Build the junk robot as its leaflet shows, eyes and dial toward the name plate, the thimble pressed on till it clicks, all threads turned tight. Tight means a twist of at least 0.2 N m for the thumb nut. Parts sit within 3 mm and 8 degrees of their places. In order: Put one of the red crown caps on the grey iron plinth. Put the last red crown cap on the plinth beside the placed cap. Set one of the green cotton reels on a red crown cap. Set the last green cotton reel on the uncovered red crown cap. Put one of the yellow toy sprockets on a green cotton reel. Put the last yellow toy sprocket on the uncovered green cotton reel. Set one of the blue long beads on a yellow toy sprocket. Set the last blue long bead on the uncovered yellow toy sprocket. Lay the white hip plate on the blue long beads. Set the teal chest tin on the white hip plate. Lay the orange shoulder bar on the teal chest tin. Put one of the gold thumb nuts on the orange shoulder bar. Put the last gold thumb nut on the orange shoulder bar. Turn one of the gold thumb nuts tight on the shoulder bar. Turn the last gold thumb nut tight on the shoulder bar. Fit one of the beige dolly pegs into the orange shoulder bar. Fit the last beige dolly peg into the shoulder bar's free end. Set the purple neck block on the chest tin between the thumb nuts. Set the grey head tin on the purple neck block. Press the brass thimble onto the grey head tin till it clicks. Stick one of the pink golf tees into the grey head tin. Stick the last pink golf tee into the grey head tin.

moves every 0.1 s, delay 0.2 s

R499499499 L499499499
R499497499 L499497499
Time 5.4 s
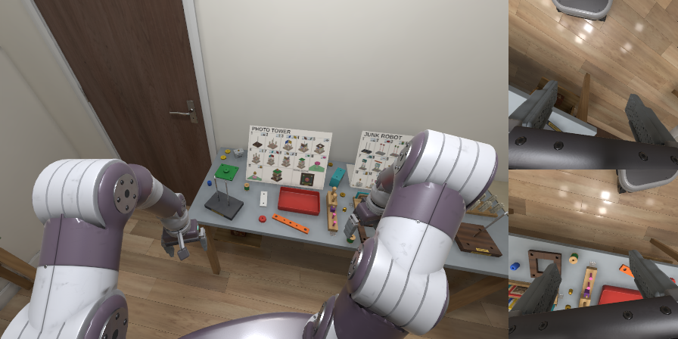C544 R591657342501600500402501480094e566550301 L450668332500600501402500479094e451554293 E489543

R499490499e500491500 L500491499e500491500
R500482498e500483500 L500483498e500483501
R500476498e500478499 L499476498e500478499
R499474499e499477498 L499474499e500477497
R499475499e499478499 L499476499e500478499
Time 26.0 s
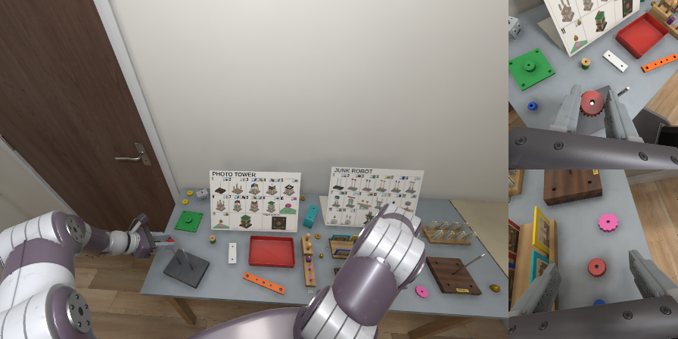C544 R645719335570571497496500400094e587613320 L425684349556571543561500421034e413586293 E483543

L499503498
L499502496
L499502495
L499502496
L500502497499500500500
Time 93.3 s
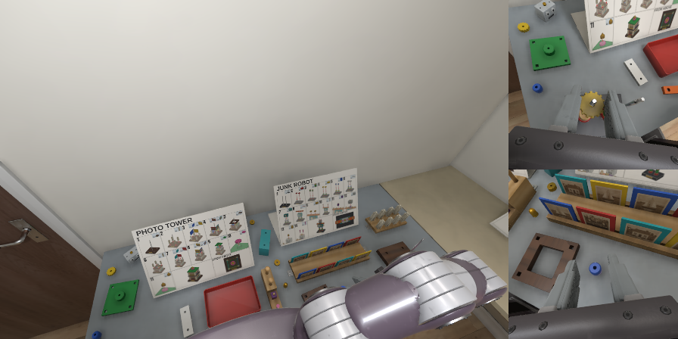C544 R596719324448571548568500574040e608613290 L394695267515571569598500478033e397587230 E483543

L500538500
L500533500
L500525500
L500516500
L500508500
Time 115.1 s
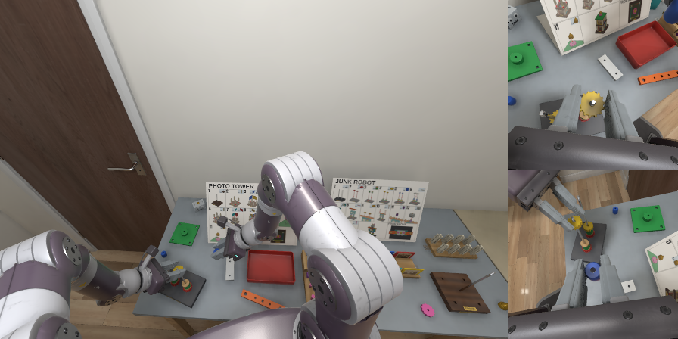C544 R469675333429571503504500600021e520568314 L438692327548571552574500433034e420585282 E483543

L501537498
L501536498
L501532498
L501525498
L501515499
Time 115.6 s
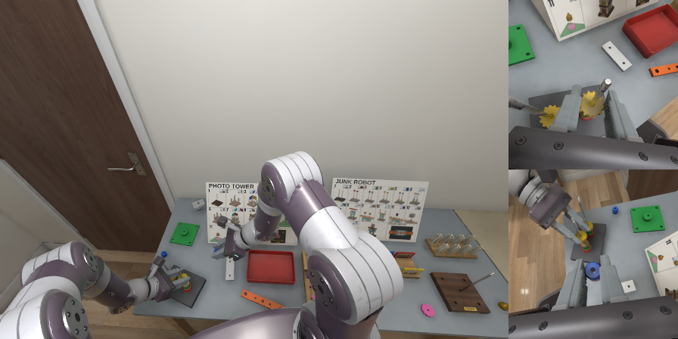C544 R470675333430571503504500600021e520568313 L438711327548571552574500433034e418602286 E483543

L501507499
L501502499
hold
hold
L501499499500500500513
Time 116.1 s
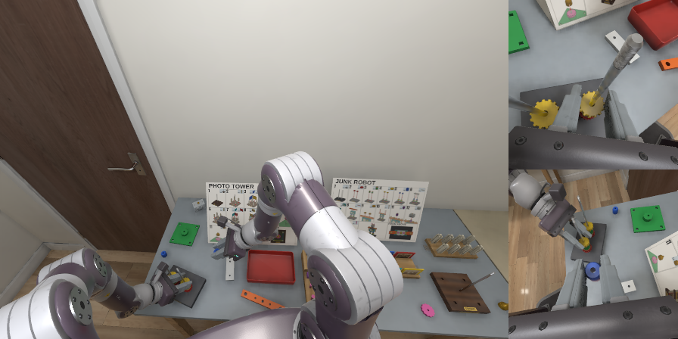C544 R470675333430571503504500600021e520568313 L438718327547571553574500433034e417610287 E483543

hold
hold
hold
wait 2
L501492499
L501482500
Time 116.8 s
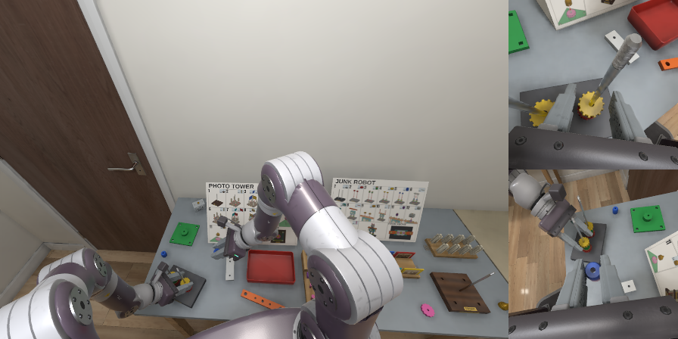C544 R470675333430571503504500600021e520568313 L438718327547571552574500433047e417610287 E483543

L502466502
L504453503
L506446504
R500499499 L506445506
R493501497 L502446509
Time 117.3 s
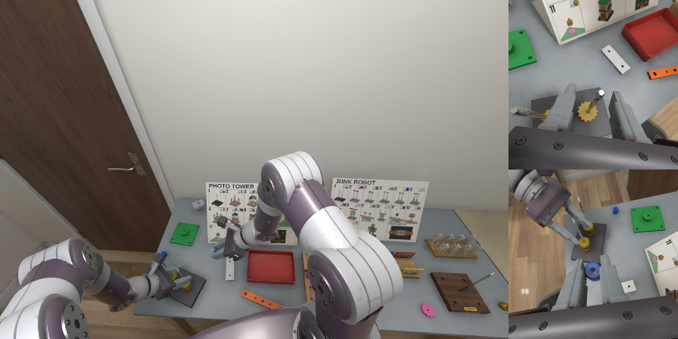C544 R470675333430571502504501600021e520568313 L439702328547571553575500433047e419597285 E483543

R484503494501500500500 L494450514500499499500
R473505491 L480470522500497499500
R465506489 L466494529500496499500
R461507487 L460514530500496500500
R462507487 L461527528500496500500
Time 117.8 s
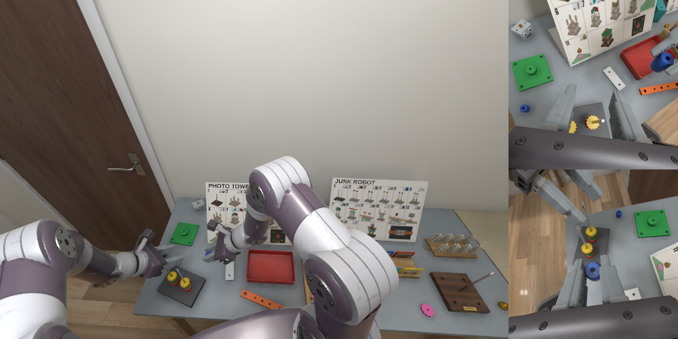C544 R460677331430571503504500600021e514570312 L434680336545571554577500436047e423576282 E483543

R470505489 L463533525501495500500
R479503492 L465535523501495501500
R490501495 L466536522501495501500
L467538522501495501500
R501498499500499500500 L469541521500496501500
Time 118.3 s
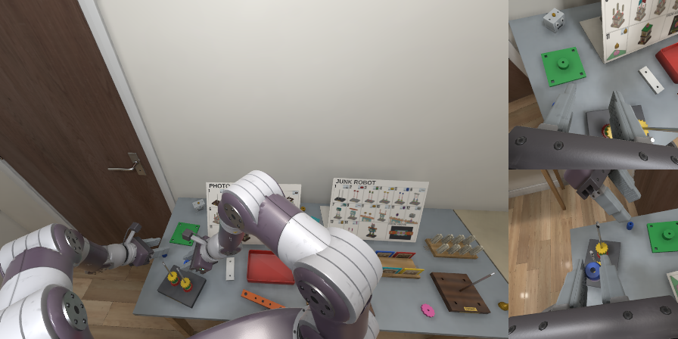C544 R444680325430571503504500600021e504574306 L414696350542571557581499441047e412593290 E483543

L473542518500496501500
L481537511
L490528505
R502499499 L497514502501498501500
L500504500
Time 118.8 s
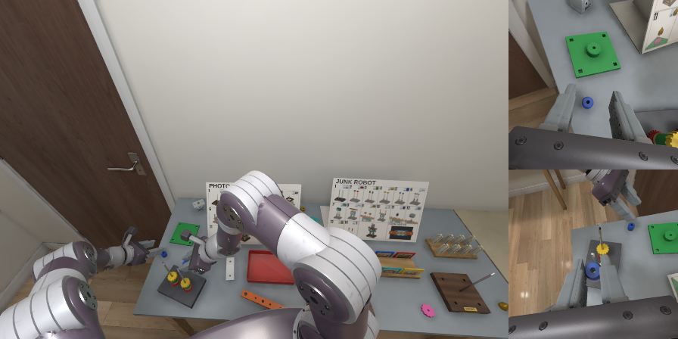C544 R444680325430571502503500600021e503574306 L400717359539571558584499445047e404618294 E483543

hold
hold
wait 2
L501498500
R502499500
hold
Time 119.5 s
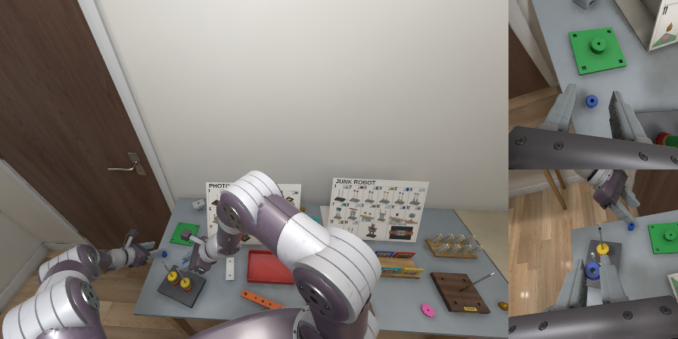C544 R444680325430571502503500600021e503575306 L399720360538571560585500447047e403622295 E483543

R502499499 L501499500
hold
hold
R496500499
R490500499
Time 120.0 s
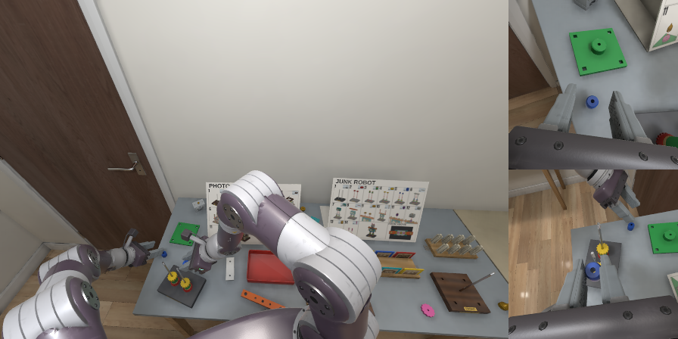C544 R444680325430571502503500600021e503574306 L399719360538571560585500447047e403622295 E483543

R485501500
R483502500
R485504499
R489506499
R495506499
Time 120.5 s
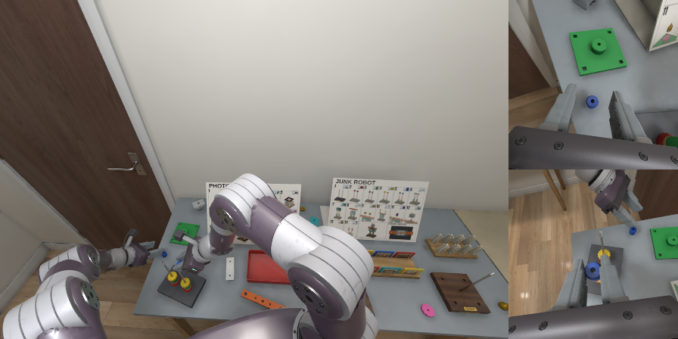C544 R438681325430571502503500600021e499576306 L399719360538571560585500447047e403622295 E483543

R499504499
hold
R502500499
hold
hold
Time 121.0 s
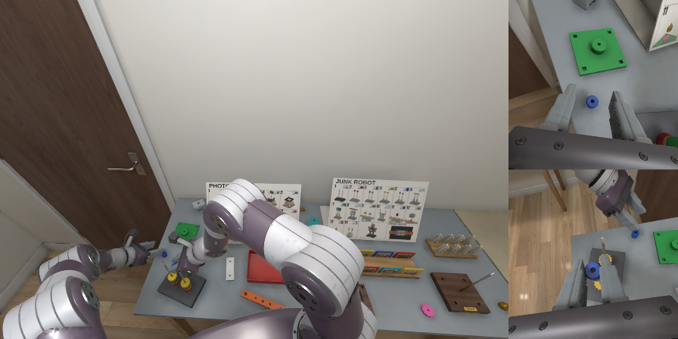C544 R434683325430571502503500600021e497579306 L399719360538571560585500447047e403622295 E483543

R501501499
R500504499
R500505499
R501504500
hold
R501501499
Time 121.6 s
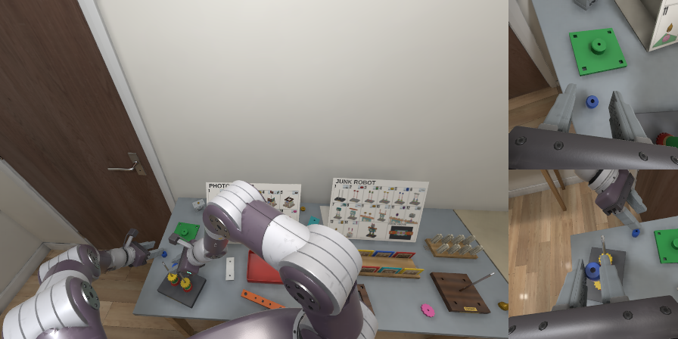C544 R434685325430571502503500600021e496581306 L399719360538571560585500447047e403622295 E483543

hold
hold
R501502499
R501505499
R501505499
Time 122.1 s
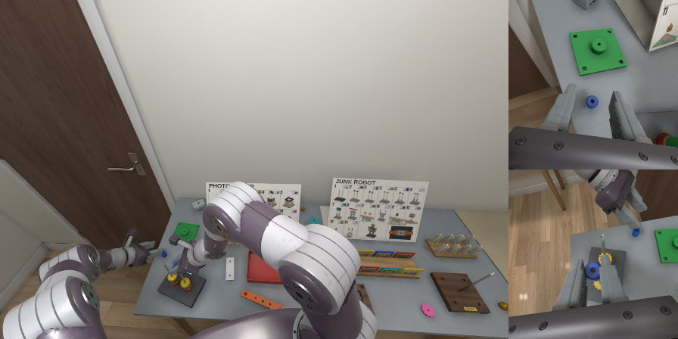C544 R434686325430571502503500600021e496582306 L399719360538571560585500447047e403622295 E483543

R501504500
R502503499
R504502500
R505503500
hold
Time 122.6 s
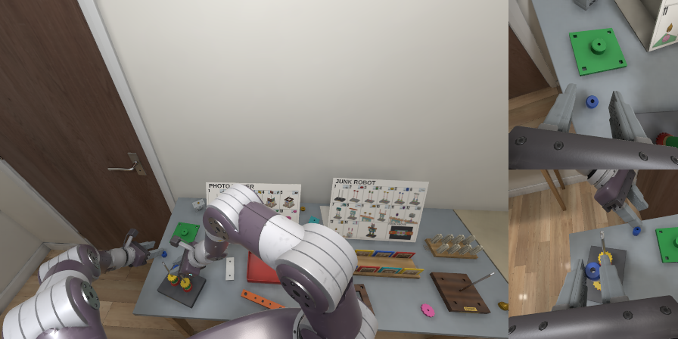C544 R434688325429571502503500600021e495584307 L399719360538571560585500447047e403622295 E483543

R503505499
R502505499
R501506499
hold
hold
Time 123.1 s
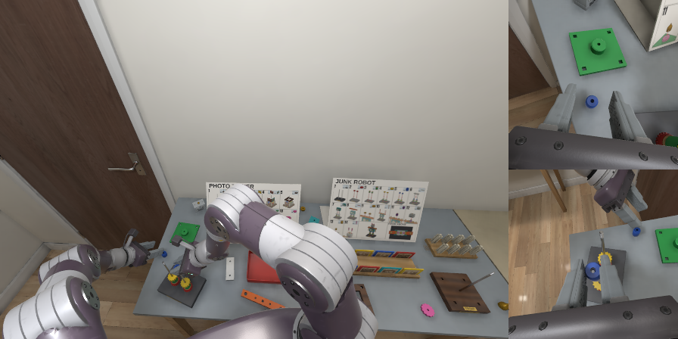C544 R434688326428570502503500600021e495584308 L399719360538571560585500447047e403623295 E483543

R501501499
R501498499
R501498498
R501499498
R502501499
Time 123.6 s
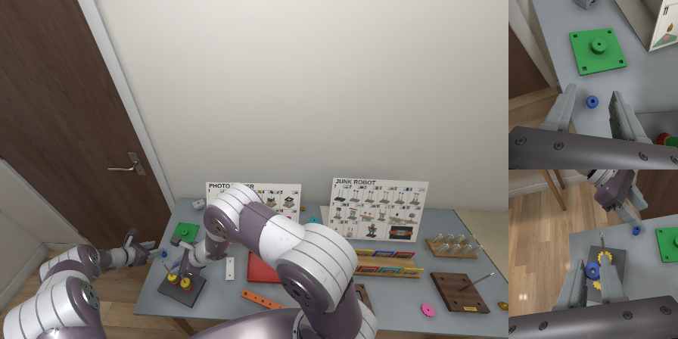C544 R434688325430571502503500600021e496584307 L399720360538571560585500447047e403623295 E483543

R501501502
R500500503
R500500503
R501501501
R501501500
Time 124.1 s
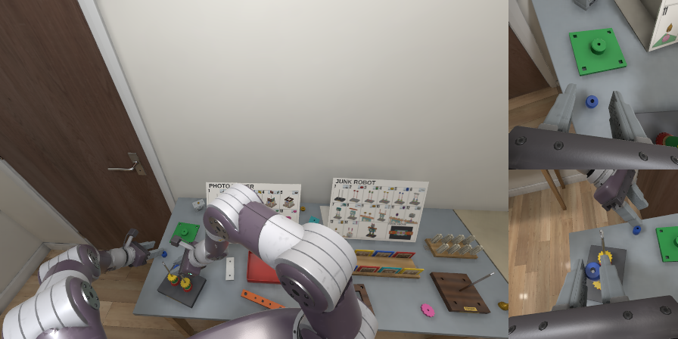C544 R434689325430571502503500600021e495584308 L399719360538571560585500447047e403622295 E483543

R501501500
hold
hold
R501508500
R501518500
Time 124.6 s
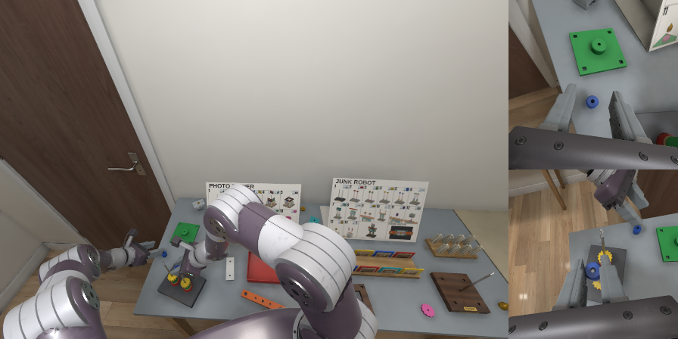C544 R434689325429571502503500600021e495585308 L399719360538571560585500447047e403622295 E483543

R501527500
R501533500
R501535500
R501534499
R502529499
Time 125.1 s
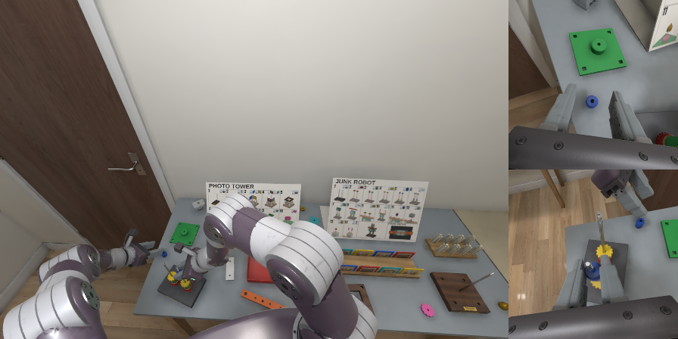C544 R434701325430571502503500600021e493595310 L399719360538571560585500447047e403622295 E483543

R502522499
R502513499
R502505499
R502501499
hold
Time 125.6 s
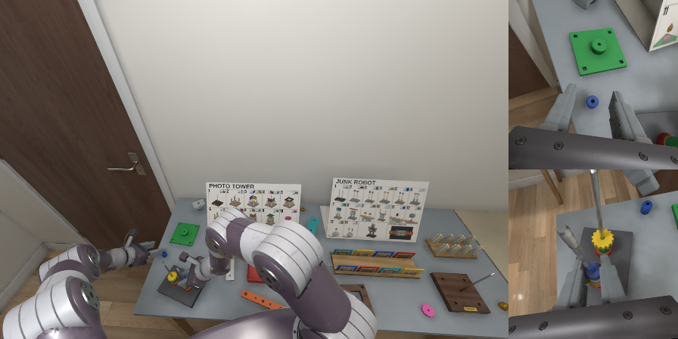C544 R434715325429571502503500600021e491608311 L399720360538571560585500447047e403622295 E483543

hold
R502501499500500499513
hold
hold
hold
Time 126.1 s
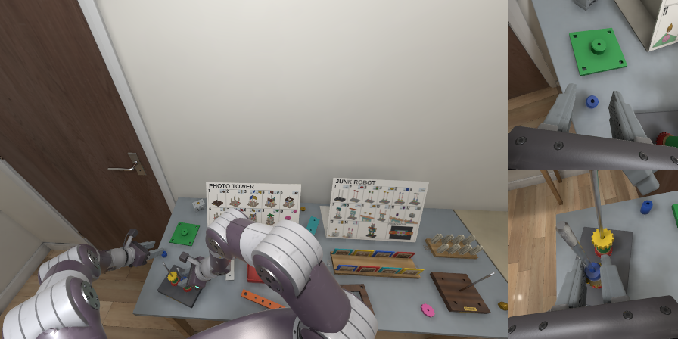C544 R434715325429571502503500600034e491609311 L399719360538571560585500447047e403622295 E483543

hold
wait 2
R501492500 L496506491500500500495
R501484500 L491513484
R500472499 L493510487
R504464499
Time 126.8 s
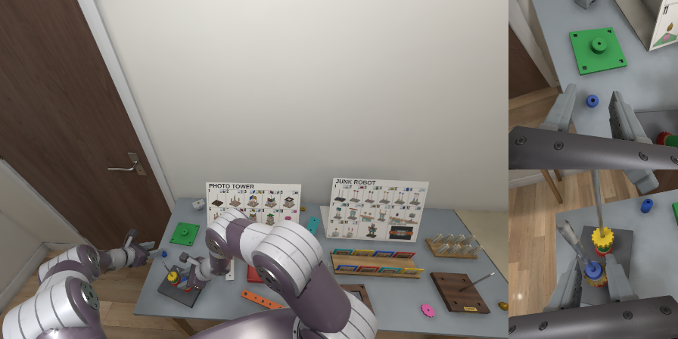C544 R434714325430571502503500600034e491608311 L398721358538571560585500447047e403623294 E483543

R524470501
R544483503
R553494505499500501500
R554501505
R554505507
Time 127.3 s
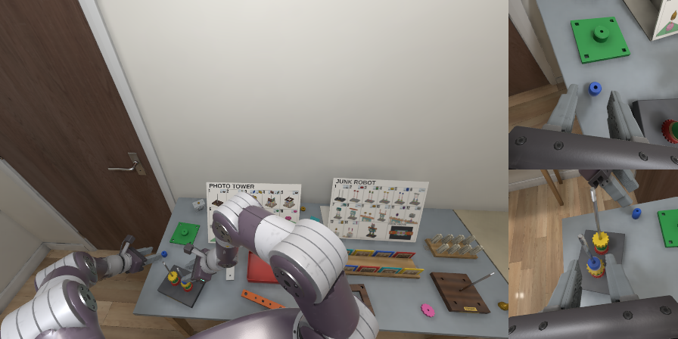C544 R444701326430571503504499600034e498593312 L396723356538571560584500446042e401626293 E483543

R553506510e535504526 L500499499
R552507515
R550508521
R548508526500500500500
R545508530
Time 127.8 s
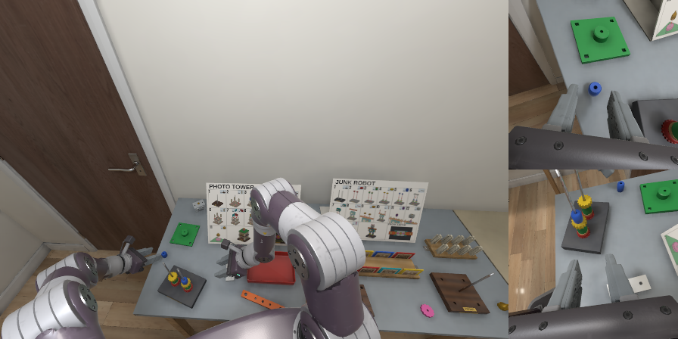C544 R472704332429571502504500600034e517595324 L396724355538571560585500447042e401627292 E483543

R543508533 L501499499
R540508535
R532507530
R522505522
R512502512
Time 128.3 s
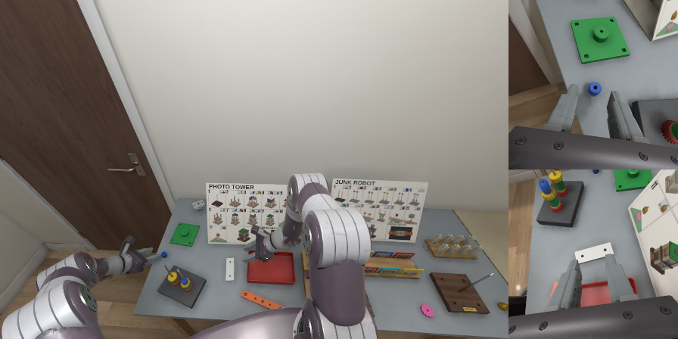C544 R495708349429570502503500600034e538600334 L396724355538571560585500447042e401627292 E483543

hold
hold
hold
hold
L504504503
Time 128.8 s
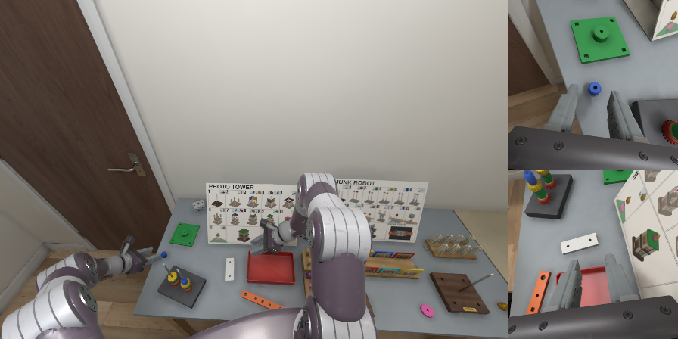C544 R501710355430571502503500600034e542602336 L396724355538571560585500447042e401627292 E483543

L508509508
L511513511
L511515512
L509516509
L507515506
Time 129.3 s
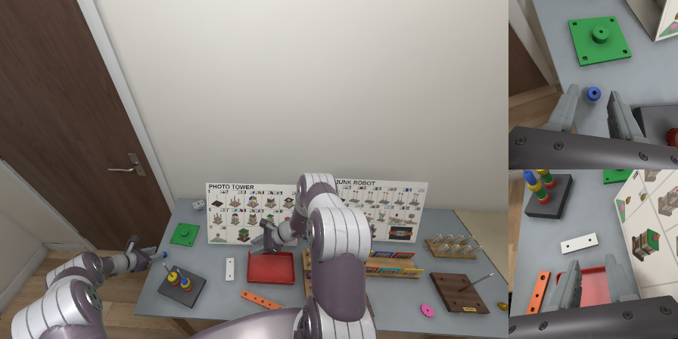C544 R501710355430571502503500600034e542602336 L398728359538571559584499446042e403631294 E483543

L504512503
L502508501
hold
hold
hold
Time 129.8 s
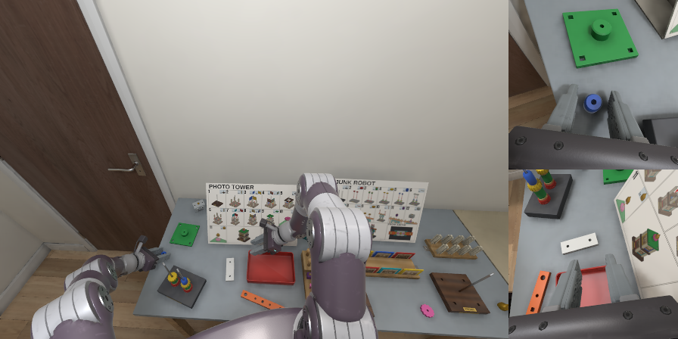C544 R501710355430571502503500600034e542602336 L401736362538571559584499446042e406640295 E483543

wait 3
L501499498
hold
L500499499
hold
L500499499500500500473
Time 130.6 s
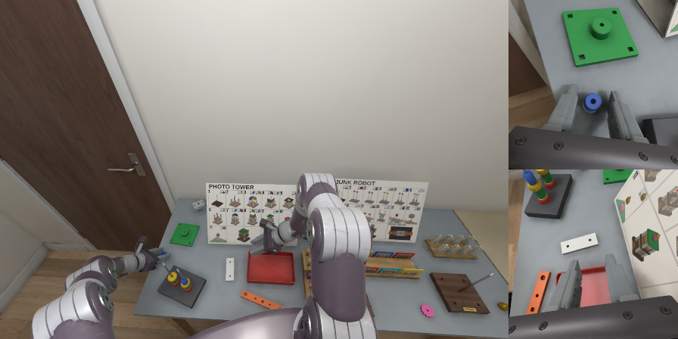C544 R501710355430571502503500600034e542602336 L402736362538571560585500447042e406640295 E483543

L501499499
hold
hold
hold
hold
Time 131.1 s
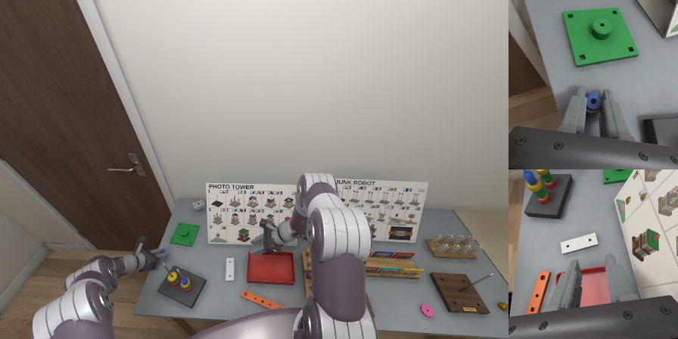C544 R501710355430571502503500600034e542602336 L401736362538571560585500447022e406640295 E483543

R511500500500495497500 L500492499500500501490
R524501500500489493500 L500484499
R538501502501483489500 L501470500500500500500
R550502505502478485500 L502459499
R555503509504476484500 L504454493500502500500
R556503513505475484500 L507454486500504499500
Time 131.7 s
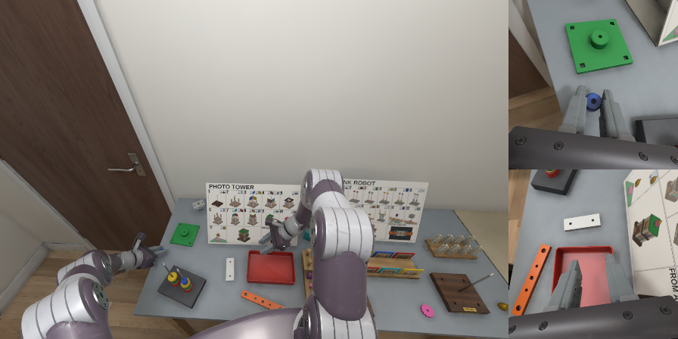C544 R513710356439579491484500599034e546600338 L401727362537571560585500447022e405632295 E483543

R555503518506476484500 L510456478500507499500
R553503522508477485500 L512459473500509499500
R551502525509477486500 L514462469500509499500
R549501529509478487500 L515465466500510499500
R546501533510480488500 L516466465499511499500
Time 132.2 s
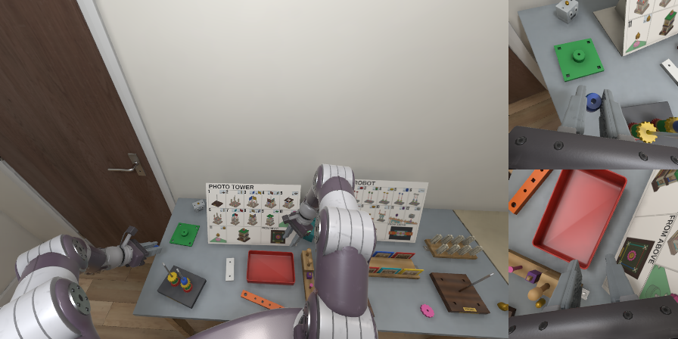C544 R543712365470594481444499583034e553599341 L406704352542571557579501439022e405607292 E483543

R544502536510480489500 L516466465499511499500
R542501538510481491500 L517467464500511499500
R540501537511482492500 L516469465500510499500
R532500531510485493500 L513474470499509499500
R523500523507489495500 L509481478499507499500
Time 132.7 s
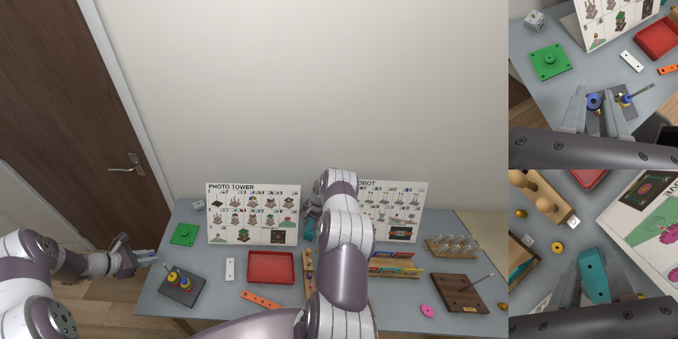C544 R566713385494599492418499557034e558605343 L414687333551571548567501426022e407587283 E483543

R512499512 L505490488
R504499504502498499500
hold
R499499499
hold
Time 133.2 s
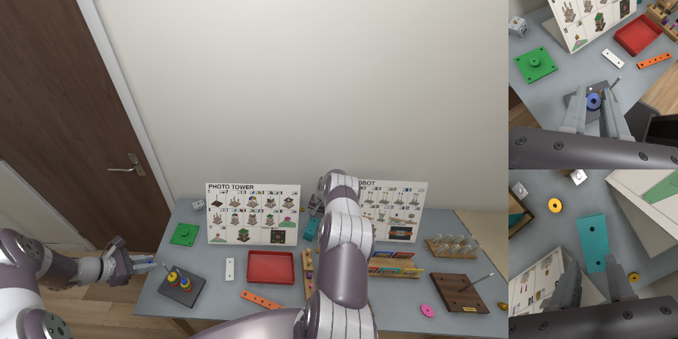C544 R575714393500600500411500545034e561610343 L418680326556571543562500421022e409579279 E483543

hold
R499499498
L499499499
hold
hold
hold
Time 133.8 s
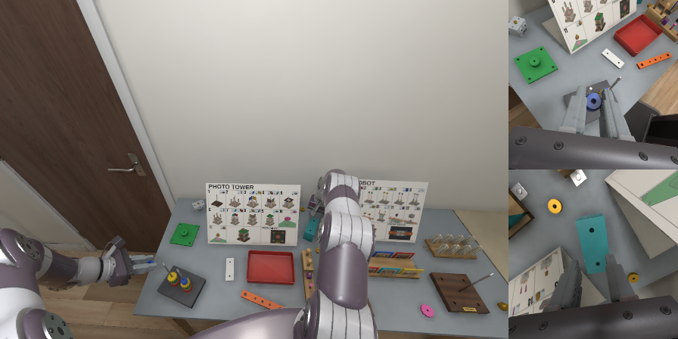C544 R574714393500600500411500545034e561610343 L418680326556571543562500421022e409579279 E483543

L504500502
L507502505
L510503508
L512504509
L510506507
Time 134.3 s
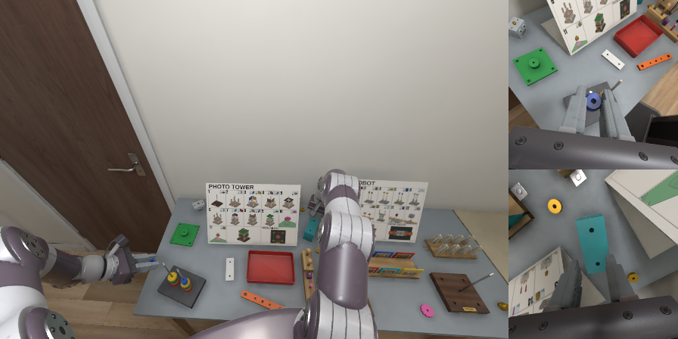C544 R574713393500600500411500545034e561610343 L419681328556571543562500421022e409579280 E483543

L507507504
R499498499 L504506501
L501504500
L499502499
hold
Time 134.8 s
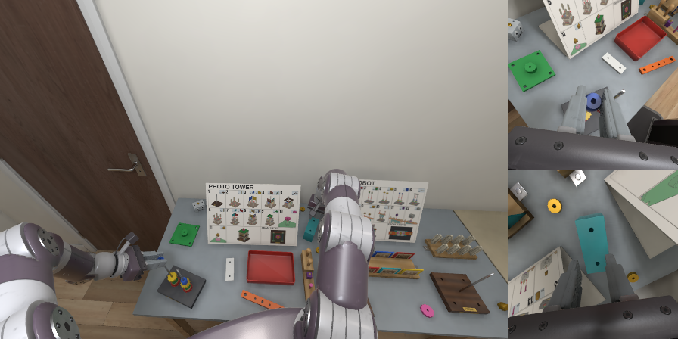C544 R574713393500600500411500545034e561609343 L424684331556571543562500421022e411582283 E483543

hold
L500499499
hold
L500501499
L500504499
L501505499
L501505499
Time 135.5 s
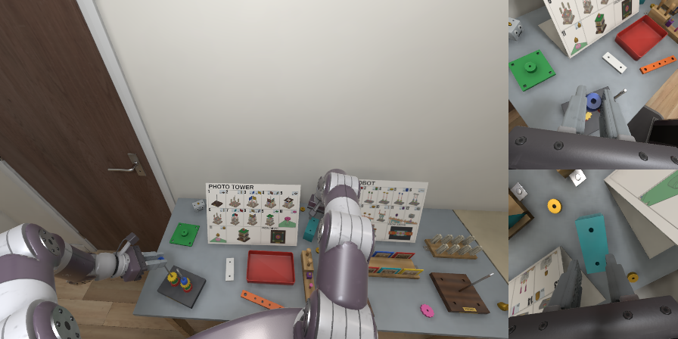C544 R574713393500600500411500545034e561609343 L423685331556571543562500421022e411582283 E483543

hold
hold
hold
L500503499
L500506500
L500506500
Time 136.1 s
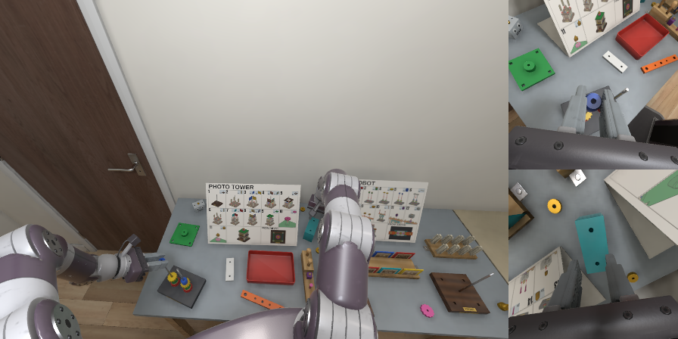C544 R574713393500600500411500545034e561609343 L424687332556571543562500421022e411584284 E483543

L501504500
L500503499
L498502498
L497502497
L497503497
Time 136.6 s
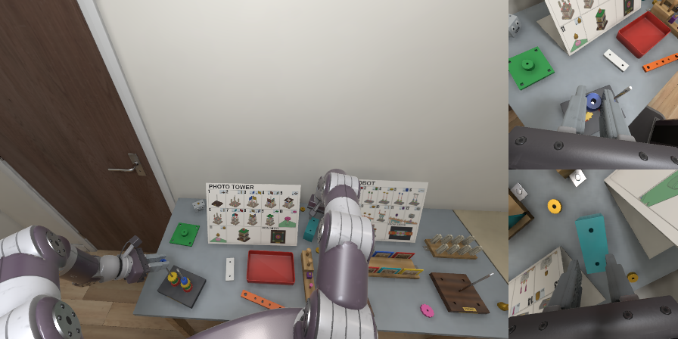C544 R574713393500600500411500545034e561609344 L424690332556571543562500421022e410587285 E483543

L499502499
L500502500
hold
hold
L501499499
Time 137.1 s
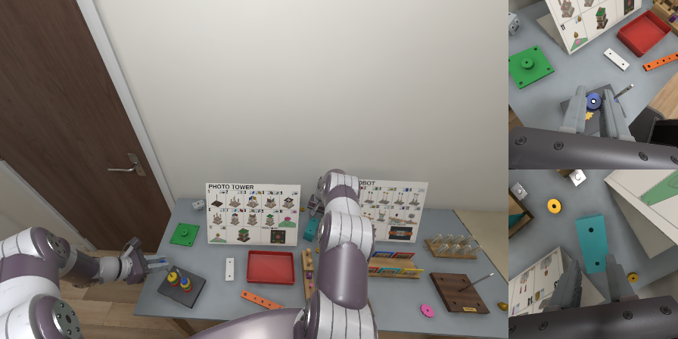C544 R574713393500600500411500545034e561609343 L423691332556571543562500421022e410588285 E483543

hold
L500501499
L500508498
L500517498
L500526499
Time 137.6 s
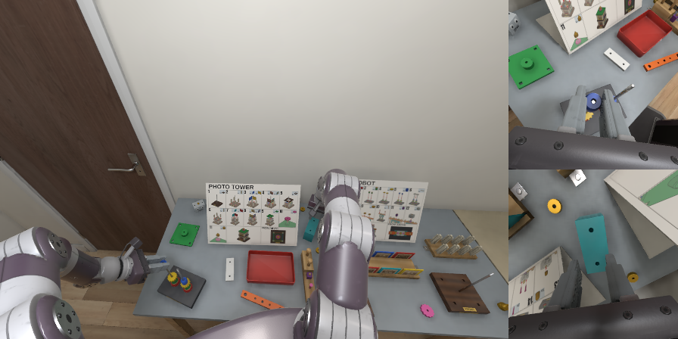C544 R574713393500600500411500545034e561609343 L424692332556571543562500421022e410588285 E483543

L500532499
L500535498
L500534498
L500528498
L500521499
